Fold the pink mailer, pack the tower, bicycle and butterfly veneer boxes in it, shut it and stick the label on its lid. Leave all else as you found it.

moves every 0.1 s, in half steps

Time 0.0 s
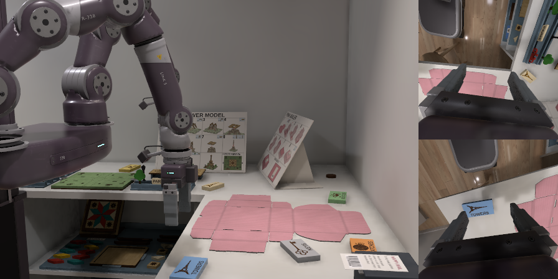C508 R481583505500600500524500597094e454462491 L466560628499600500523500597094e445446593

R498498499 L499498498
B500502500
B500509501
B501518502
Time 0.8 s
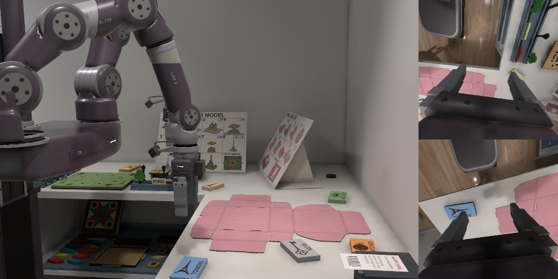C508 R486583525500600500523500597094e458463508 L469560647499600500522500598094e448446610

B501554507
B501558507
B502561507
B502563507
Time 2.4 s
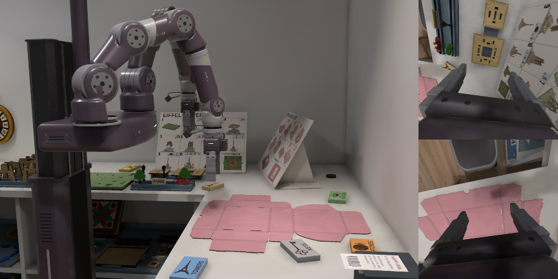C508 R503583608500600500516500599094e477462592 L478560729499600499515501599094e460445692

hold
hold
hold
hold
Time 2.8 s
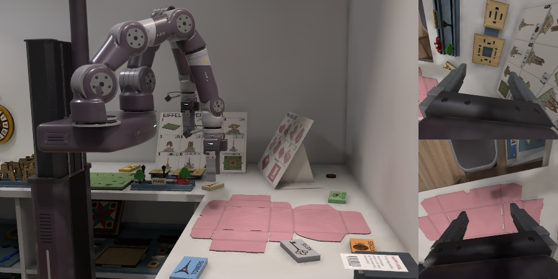C508 R503583608500600500516500599094e477463592 L478560729499600499515501599094e460446693

hold
hold
hold
R514502471502500501460 L530510458500500500460
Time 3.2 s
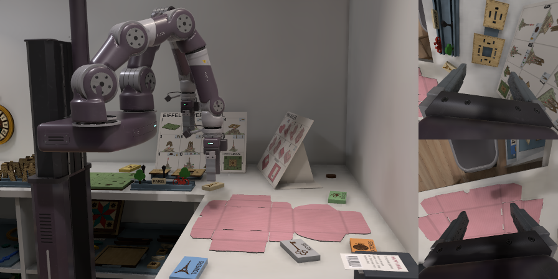C508 R503583608500600500516500599094e477463592 L478560729499600500515501599094e460446693

R531504446502500499460 L560522421498500499460
R538506433502500499467 L573524403498500499460
R538506433502500499500 L571524403496500499485
R536506435502500499500 L570526405496502499500
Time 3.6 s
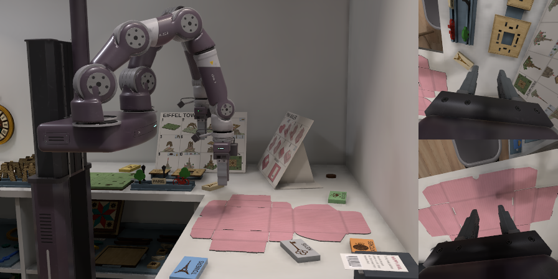C508 R511585593500600502516498599044e483464582 L494566708499600498515502599043e470447686

R535506437502500499500 L570526407496502499500
R535506437502500499500 L570526405496500499500
R535506437502502499500 L571526403496500499500
R536504435 L570524405497500497500
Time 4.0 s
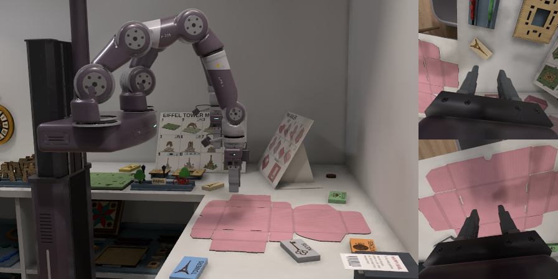C508 R519587580501600505517495598044e488466572 L510572688498600497516504599043e483451676

R536504435502500499500 L570524405495500497500
R535504437 L570526405
R535506437502500499500 L570526405496502499500
R536506435 L572524405496502499500
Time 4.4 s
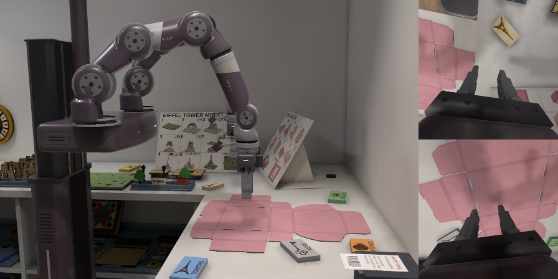C508 R527588565501600507517493598044e492469561 L525578668498600495517506598043e495458665

R536506435502502499500 L573524403494500498500
R535504437 L571524403
R535504437502500499500 L570526405497502497500
R535506437 L570526405495502497500
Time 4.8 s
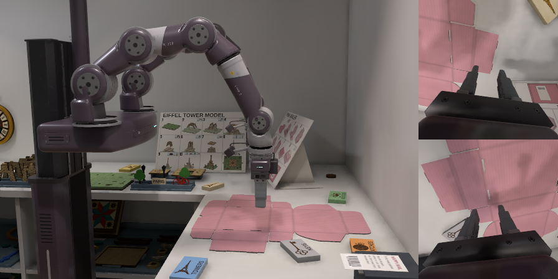C508 R535589553501600509517491598044e494474551 L539584650498600493517507598043e504467652

R535510439502500499500 L570526405494500498500
R533522445 L572528407
R531536454 L568538412497500497500
R522548473 L552558437
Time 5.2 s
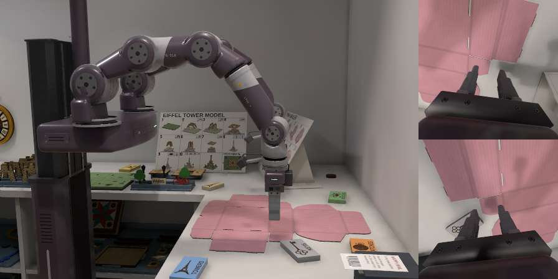C508 R543596540501599510517490598044e497483543 L556593628498600491517509598043e511481640

R513552489501502498500 L534574465
R506538500 L518556486
R499518502 L505528495
R498504501 L502508499
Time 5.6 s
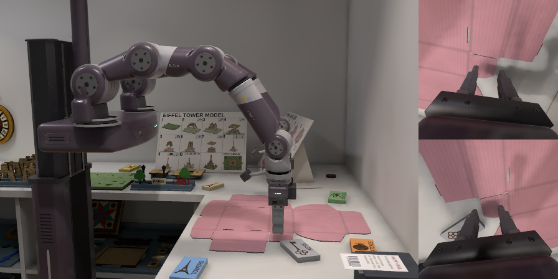C508 R544603539502599511518489598044e499492542 L559603625498600491517510598043e514494638

L498502499498500499500
L500498500
hold
hold
hold
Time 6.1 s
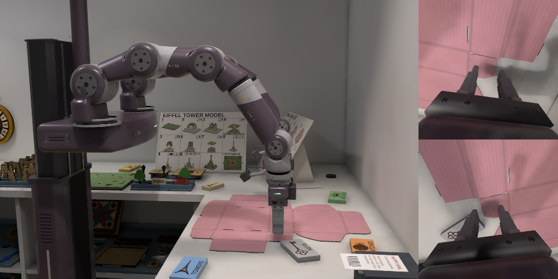C508 R544603539502599511518489598044e499492542 L560603625498599490517510598043e514495638

R496496501 L496496501
hold
hold
hold
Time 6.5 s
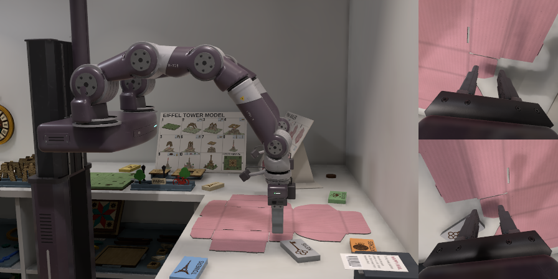C508 R544603540502599511518489598044e499492542 L559603625498599490517510598043e514494638

R497520503500498500500 L496518501
R498538506 L494536500
R499536504 L494534500
R499522502498500499500 L496522499
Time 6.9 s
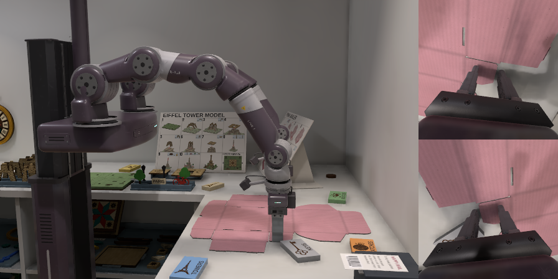C508 R544610540501599511517489598044e500497542 L558610625498599490517510598043e514499638

R498512501 L496514499
R497510503 L498512499
hold
hold
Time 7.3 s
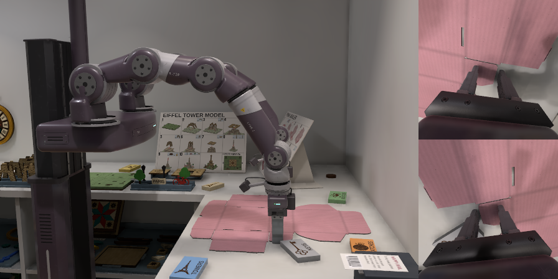C508 R544611540502600509517491598044e500499543 L558610625498600491517509598043e514501637

R498506508 L498508493
R499504512 L495504488
R500502516 L495502486
R500500515 L495500486
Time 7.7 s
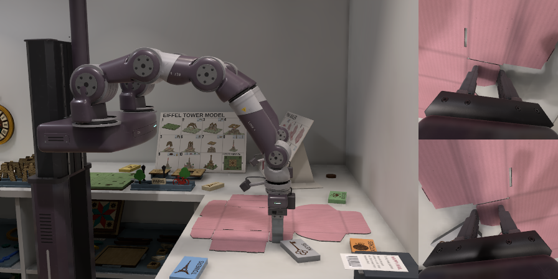C508 R544611542501600508517492598045e500499544 L558610624498600491517509598044e514500636

R499494510 L496494491
R499486510 L496486493
R499476510 L496476491
R499470512 L495470488
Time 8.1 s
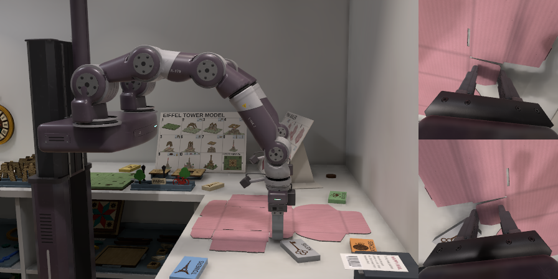C508 R545608542502600508517491598046e500496544 L558607624499600491517509598045e514497636

R500468516 L494468484
R501470521 L494468482
R500472523 L493472478
R501478521 L495480480
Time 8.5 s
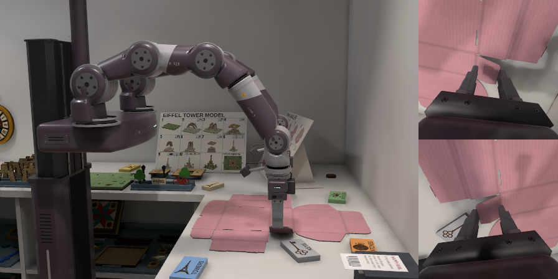C508 R545601545502600508517492598045e499490546 L558600621499600491517509598045e513491635

R497510495 L498510506
R493540471 L502540532
R494548474508500500500 L503550528494502500500
R498538491509500498500 L502540509492502500500
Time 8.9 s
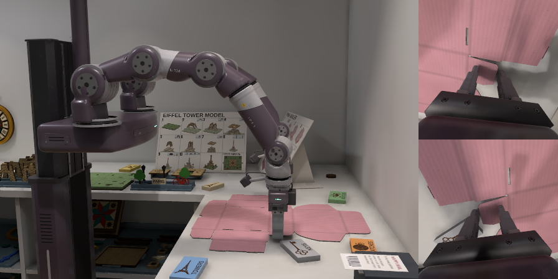C508 R544609541501599512517488598044e500496543 L559608625498599488518512598043e514497638

R498520508505500497500 L496520493494500500500
R498502516502500499500 L493502486
R498486514502500499500 L493486486498500499500
R501476513504500499500 L495474486496500501500
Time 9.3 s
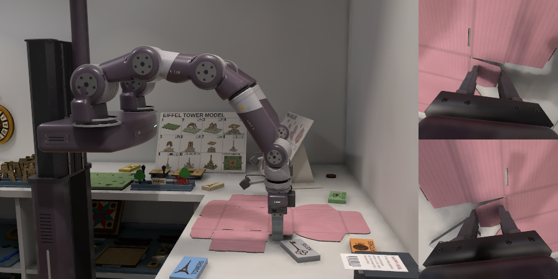C508 R544608543503599514517486598046e500497543 L558607623498599486517514597045e514499638

R501466519509500498500 L494466482491500502500
R502460523515500498500 L493462478487500503500
R502458532519498497500 L491458471482500504500
R505456536519498497500 L491456464481500503500
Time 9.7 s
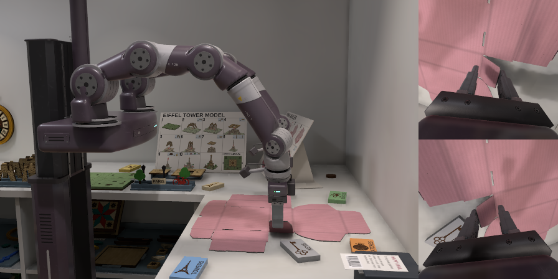C508 R545601547504597522516477596044e499491542 L557600619496598478517522596044e513492638

R505458545519500497500 L491458456479502503500
R505464551521500497500 L488464451478502505500
R505474551519500497500 L488476451481500503500
R508488550519500497500 L490488452482500504500
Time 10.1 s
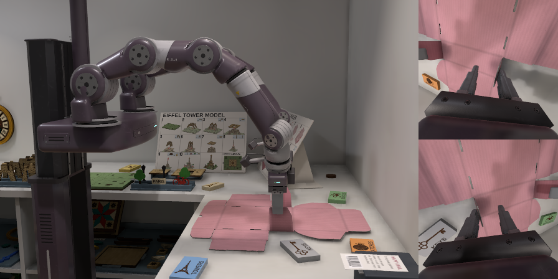C508 R547594557506593536516464592044e498487544 L555593609494593464517536592043e512488637

R507502551521500497500 L490502450480500505500
R505512551524500496500 L490512450476500504500
R505522545524500496500 L491522456477500502500
R504528538522500495500 L491530463479500503500
